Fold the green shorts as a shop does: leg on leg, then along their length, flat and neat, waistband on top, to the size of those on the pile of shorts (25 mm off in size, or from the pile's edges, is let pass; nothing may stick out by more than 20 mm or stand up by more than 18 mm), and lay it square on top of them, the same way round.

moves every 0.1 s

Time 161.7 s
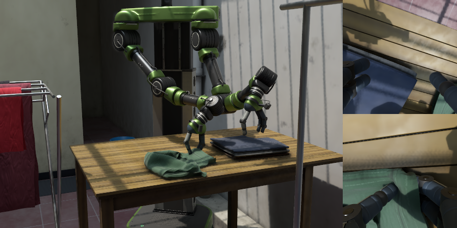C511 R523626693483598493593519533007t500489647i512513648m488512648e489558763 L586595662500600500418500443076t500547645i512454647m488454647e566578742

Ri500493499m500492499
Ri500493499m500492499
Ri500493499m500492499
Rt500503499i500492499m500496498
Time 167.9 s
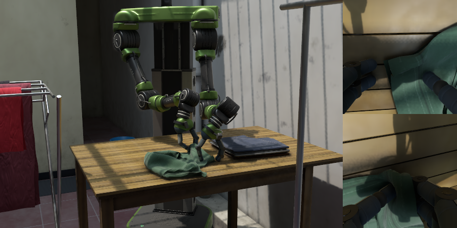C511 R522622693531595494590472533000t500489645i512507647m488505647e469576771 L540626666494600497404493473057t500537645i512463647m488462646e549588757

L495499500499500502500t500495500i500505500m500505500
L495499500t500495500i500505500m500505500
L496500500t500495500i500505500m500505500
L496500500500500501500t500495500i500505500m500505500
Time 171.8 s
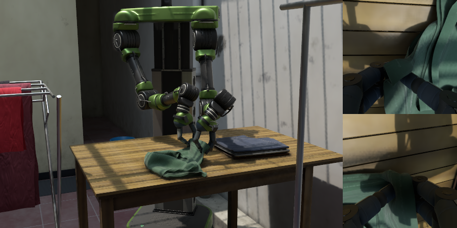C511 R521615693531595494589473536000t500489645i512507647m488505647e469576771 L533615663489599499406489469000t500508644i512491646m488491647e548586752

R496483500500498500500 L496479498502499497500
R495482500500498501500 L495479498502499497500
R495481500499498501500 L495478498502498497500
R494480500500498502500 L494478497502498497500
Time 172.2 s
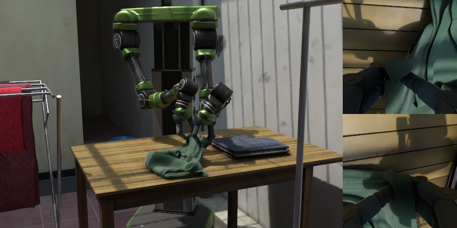C511 R520609693531595494589474538000t500489645i512507647m488505647e469575770 L532608662493600501406494467000t500508644i512491646m488491647e547585748

R494478499500497502500 L493478497502498497500
R493477499500497502500 L492477497502498497500
R492476499500497502500 L492477497502498497500
R492475499500497502500 L492477497502498497500
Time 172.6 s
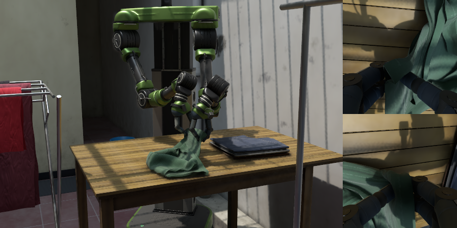C511 R518602692529596495588476541000t500489645i512507647m488505647e470574768 L530601661496600503407498464000t500508644i512491646m488491647e546583744

R492476499500496502500 L492478497502498497500
R494482500 L494483498
hold
hold
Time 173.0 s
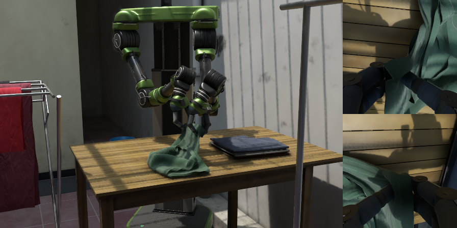C511 R516596691527596496587477544000t500489645i512507647m488505647e471573767 L528596660498600505407500463000t500508644i512491646m488491647e545581740

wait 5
R499499502 L500498500
R500495502e500496500 L500495500e500494498
R500490502e500490500 L500489500e500489498
R500484502e500484500 L499483500e500483498
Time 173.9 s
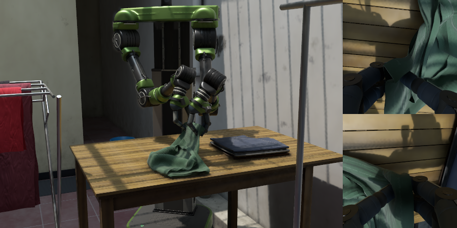C511 R516595691527596496587477544000t500489645i512507647m488505647e471572766 L528595660498600505407500463000t500508644i512491646m488491647e545579740

R499479502e500479500 L499478501e500478498
R499474502e500476499 L499473501e500474498
R499468502e501473499 L500468501e500472496
R499469502e500473499 L500469500e500472496
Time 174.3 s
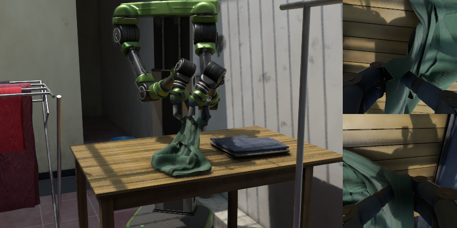C511 R516587691527596496587477543000t500489645i512507647m488505647e471564766 L528587660498600505407500463000t500508644i512491646m488491647e544572740

R499470502e500473499 L500470500e500472497
R499473502e500473500 L500472501e500472498
R499473502e500473500 L499472501e500472498
R499473502e500473500 L499472501e500472498
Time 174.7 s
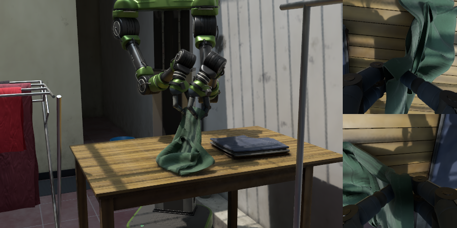C511 R516577691527596496587477543000t500489645i512507647m488505647e471555766 L528577660498600505407500463000t500508644i512491646m488491647e545563740

R499474502e500474500 L499473501e500472498
R499473502e500474500 L500472500e500472498
R500474502e500474500 L500473500e500473498
R500474502e500474500 L500474500e500473498
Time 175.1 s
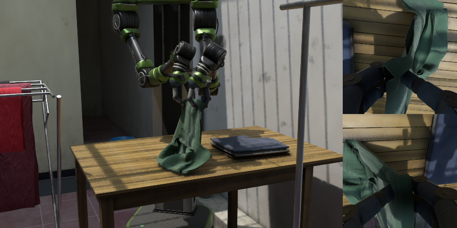C511 R516568691527596496587477543000t500489645i512507647m488505647e471546766 L528568660498600505407500463000t500508644i512491646m488491647e545553739

R500474503e500474500 L500473501e500473498
R499474503e499474500 L499473501e500473499
R499473503e499474500 L499472501e500472498
R499473502e500473500 L499472501e500472498
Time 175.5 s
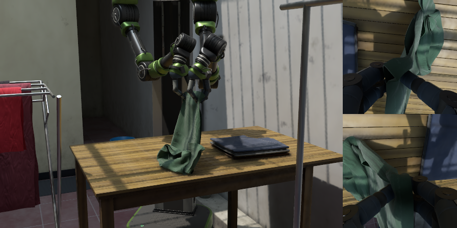C511 R516559691527596496587477543000t500489645i512507647m488505647e471537766 L528559660498600505407500463000t500508644i512491646m488491647e544545740

R499472502e500473499 L500472501e500472498
R499473502e500473500 L500472501e500472498
R499474502e500474500 L500473501e500472498
R499474502e500474500 L499473501e500472498
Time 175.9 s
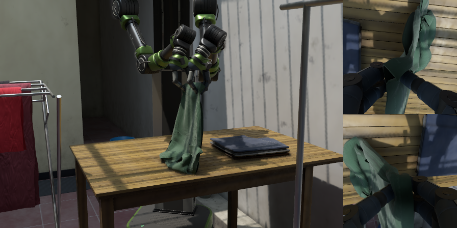C511 R516550691527596496587477543000t500489645i512507647m488505647e471528766 L528550660498600505407500463000t500508644i512491646m488491647e545536740

R499474502e500474500 L499473501e500473498
R499474502e500474500 L499474501e500473498
R499474502e500474500 L499474501e500473498
R499475502e500474500 L500474501e500473498
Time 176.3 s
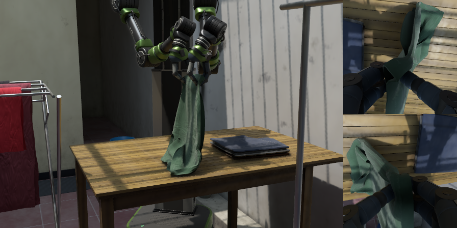C511 R516541691527596496587477543000t500489645i512507647m488505647e471519766 L528541660498600505407500463000t500508644i512491646m488491647e544527740

R499477503e499475501 L500476501e500473499
R499481503e499477502 L500481501e500475500
R499487503e499483501 L499487501e500482500
hold
